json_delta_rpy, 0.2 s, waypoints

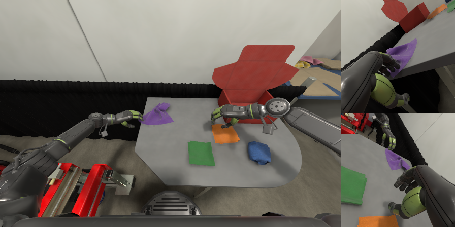R 437 -237 909, 11 24 -96, 40 88 26, 35, tips 15 22 124, 21 72 125, 4 72 125, -13 73 122, -28 75 109. L 548 217 771, 21 -49 -84, -35 77 -54, 62, tips 15 -11 124, 21 -88 125, 4 -89 125, -13 -84 122, -27 -85 109. Base. Head 0 48. Camera 100 -1 1360, 67 0 -74, 0 -100 0

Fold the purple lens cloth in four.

{"right": {"position": {"x": 0.5, "y": 0.2, "z": -0.2}, "thumb": {"thumb_x": 0.2, "thumb_y": 0.5, "thumb_z": 0.1}, "index": {"index_x": 0.0, "index_y": -0.5, "index_z": 0.0}, "middle": {"middle_x": 0.0, "middle_y": -0.7, "middle_z": -0.1}, "ring": {"ring_x": 0.0, "ring_y": 0.1, "ring_z": 0.0}, "little": {"little_x": 0.1, "little_y": 0.2, "little_z": 0.0}}, "left": {"position": {"x": 0.9, "y": -1.6, "z": -1.8}, "rotation": {"roll": 0.0, "pitch": 0.1, "yaw": 0.0}, "grip": 0.59, "thumb": {"thumb_x": 0.0, "thumb_y": -3.4, "thumb_z": 0.0}, "index": {"index_x": 0.0, "index_y": 4.8, "index_z": 0.0}, "middle": {"middle_x": 0.0, "middle_y": 0.8, "middle_z": 0.1}, "ring": {"ring_x": 0.0, "ring_y": 3.7, "ring_z": 0.0}, "little": {"little_x": 0.0, "little_y": 2.9, "little_z": 0.0}}}
